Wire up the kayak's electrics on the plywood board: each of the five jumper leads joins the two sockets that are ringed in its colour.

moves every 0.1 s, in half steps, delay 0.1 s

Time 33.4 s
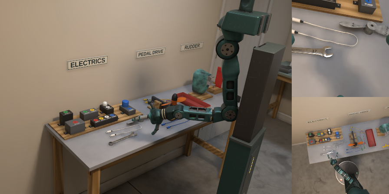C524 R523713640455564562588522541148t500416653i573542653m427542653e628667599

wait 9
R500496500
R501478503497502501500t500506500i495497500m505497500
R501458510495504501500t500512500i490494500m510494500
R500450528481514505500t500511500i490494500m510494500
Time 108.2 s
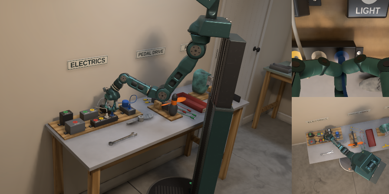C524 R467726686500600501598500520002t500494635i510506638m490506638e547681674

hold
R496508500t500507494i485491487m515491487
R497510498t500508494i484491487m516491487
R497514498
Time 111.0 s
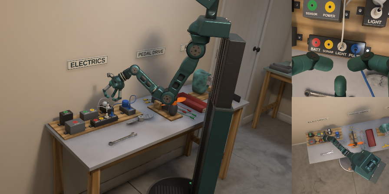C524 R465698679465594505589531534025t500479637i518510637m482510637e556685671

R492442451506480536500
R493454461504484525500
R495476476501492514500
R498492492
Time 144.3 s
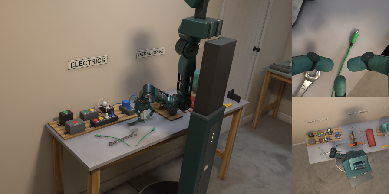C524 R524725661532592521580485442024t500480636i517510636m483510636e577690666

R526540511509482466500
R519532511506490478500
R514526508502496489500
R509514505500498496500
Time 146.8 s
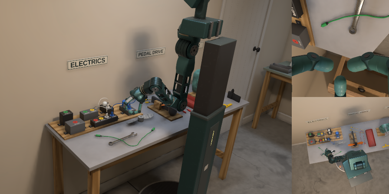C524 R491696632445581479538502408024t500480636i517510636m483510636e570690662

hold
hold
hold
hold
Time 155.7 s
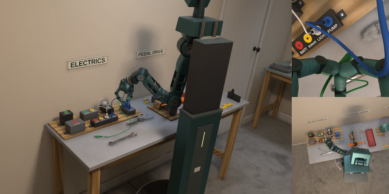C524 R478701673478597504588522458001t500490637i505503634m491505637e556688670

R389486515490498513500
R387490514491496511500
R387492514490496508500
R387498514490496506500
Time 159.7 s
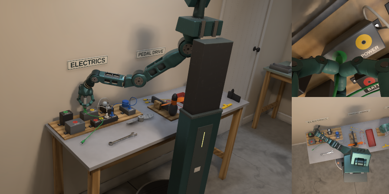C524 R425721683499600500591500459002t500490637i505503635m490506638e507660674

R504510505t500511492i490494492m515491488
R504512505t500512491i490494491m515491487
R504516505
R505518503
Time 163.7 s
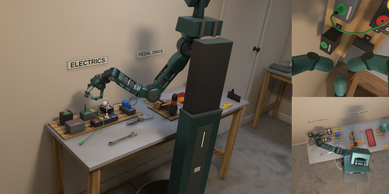C524 R433695666450586499546525415024t500480637i518510637m482510637e529678663

B478500525
R504496493 B466499538
R504496489 B456498550
B447497558
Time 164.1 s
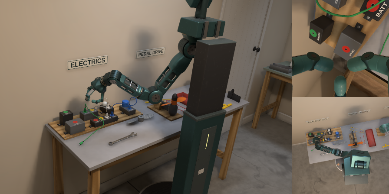C524 R437695650450587495552525418024t500480637i518510637m482510637e533678652

B441497564
R503498499500500500500 B436496569
B434496572
B434495572
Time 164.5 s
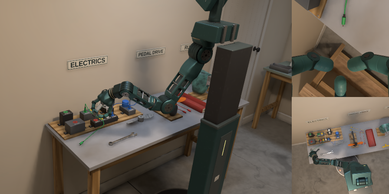C524 R456695601452587486566525430024t500480637i518510637m482510637e549678623

B437496569
B442496563
B448497556
B456497547
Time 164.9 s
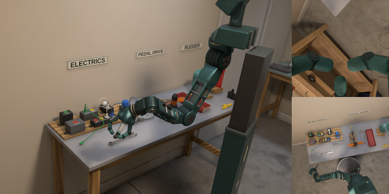C524 R491695549456587475581525447024t500480637i518510637m482510637e579678590

B466498536
R497502505 B477499523
R494502506 B489499510
B501499505
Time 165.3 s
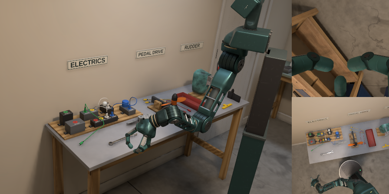C524 R509694531459586471585526455024t500480637i518510637m482510637e590678582

R491502507 B513499509
B525500518
R497502501 B537500529
B546501535
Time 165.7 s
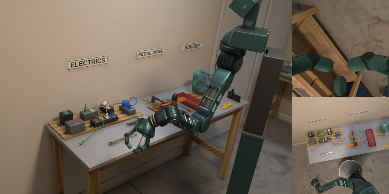C524 R506694531459586470586525456024t500480637i518510637m482510637e586678583

B554502540
B560502543
B564503544
B566503545
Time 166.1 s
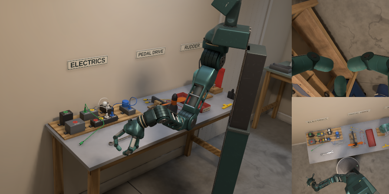C524 R494694525463586466590525466024t500480637i518510637m482510637e568678586

B566503545
B563503542
R501500498 B558503539
B551502533
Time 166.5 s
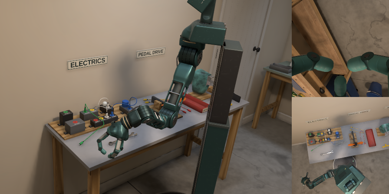C524 R479695517468587462594525478024t500480637i518510637m482510637e545678586

B542502526
B532501520
R504498500 B520501513
B509501504
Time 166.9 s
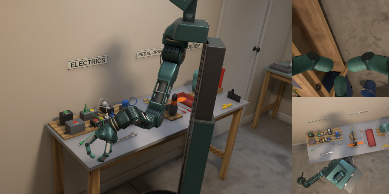C524 R468695510472587459596525487024t500480637i518510637m482510637e527678585

B505501492
B509501475
R498500503 B516500457
B522500443
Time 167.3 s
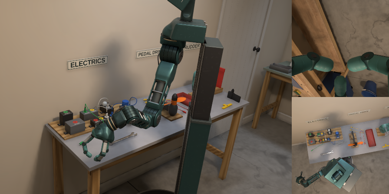C524 R465694512470586460595526485024t500480637i518510637m482510637e524678586

B526499434
R493500503 B527499432
B525499436
B521499446
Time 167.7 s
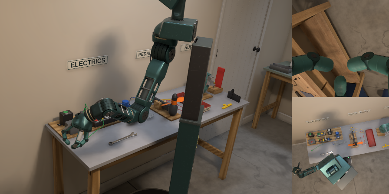C524 R431695538463587466591525466024t500480637i518510637m482510637e504678599

B515500459
R504500498 B508500478
R505500496
R506498494
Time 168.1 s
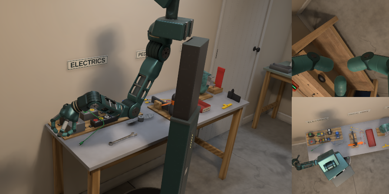C524 R418695553460587470587525457024t500480637i518510637m482510637e498678604

R505498496
hold
hold
hold
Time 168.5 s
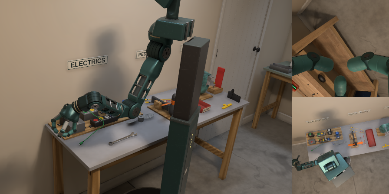C524 R419694551460587470587525457024t500480637i518510637m482510637e499678604

hold
hold
R506488513491506499500
R509480528478512498500
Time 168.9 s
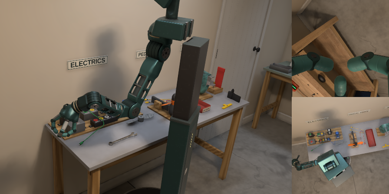C524 R419694552460586470587525457024t500480637i518510637m482510637e499678605

R513492545464520495500
R514508555451528489500
R516514556444532485500
R515516549444534485500
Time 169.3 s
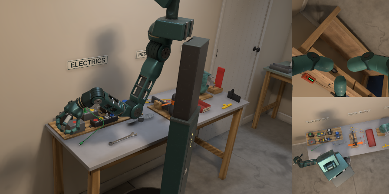C524 R421693559458579455580508441024t500480637i518510637m482510637e503682612

R514518543445534483500
R512518542447534480500
R513518540446536477500
R513518538446536477500
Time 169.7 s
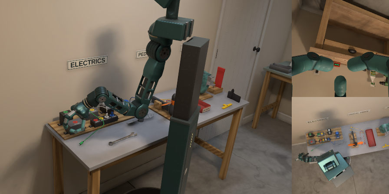C524 R424696569453561436561471427024t500480637i518510637m482510637e511687624

R512518535449538477500
R512516535450538475500
R511516532450538475500
R511516532453538474500
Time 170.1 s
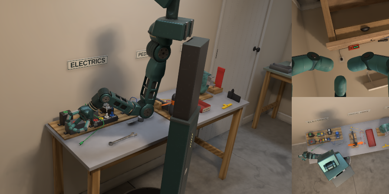C524 R426699577444544430532434432024t500480637i518510637m482510637e519689631

R510516529453538474500
R510514529452540471500
R510514529453540470500
R510514529455540471500
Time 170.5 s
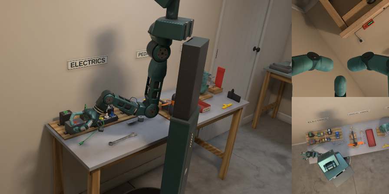C524 R428702583431532435499410457024t500480637i518510637m482510637e527690635

R510514529455540471500
R511514528456540469500
R510514527457540467500
R510514527457540467500
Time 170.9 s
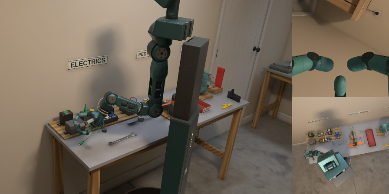C524 R431706591419529449467406499024t500480637i518510637m482510637e533690637

R509514528455540466500
R509514528456540465500
R507514527458540466500
R507512527458540466500
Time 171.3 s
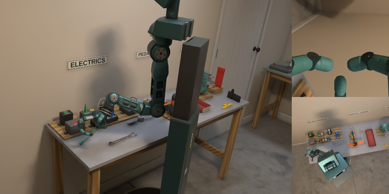C524 R432709596414535462451420535024t500480637i518510637m482510637e536690637

R509514528459540464500
R509514528460538462500
R509514528460538462500
R508514530459538464500
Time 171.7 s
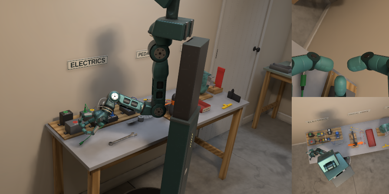C524 R434712603417549475449450571024t500480637i518510637m482510637e537690636

R508514530460538462500
R508516530460538462500
R505516531460538462500
R507518532459538459500
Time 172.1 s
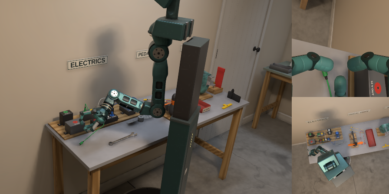C524 R436716610428567480468493594024t500480637i518510637m482510637e536690635

R507518532459536459500
R506518534461536460500
R506522534459536459500
R505526531459536459500
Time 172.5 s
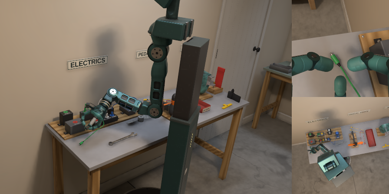C524 R438720616443578476493525597024t500480637i518510637m482510637e534690635

R503530530459536459500
R503534527462532459500
R499534518466524463500
R494530506473518470500
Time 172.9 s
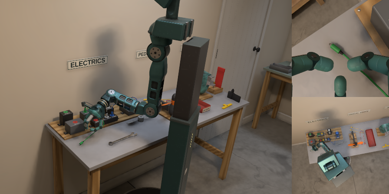C524 R439727623463584461532551580024t500480637i518510637m482510637e528690636

R494526499483510481500
R494522494493504489500
R497514493
hold
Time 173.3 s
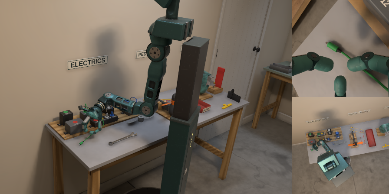C524 R438732622471584454544554571024t500480637i518510637m482510637e524690638

R500500500500500500500
hold
R498502499
R491510483500498500500
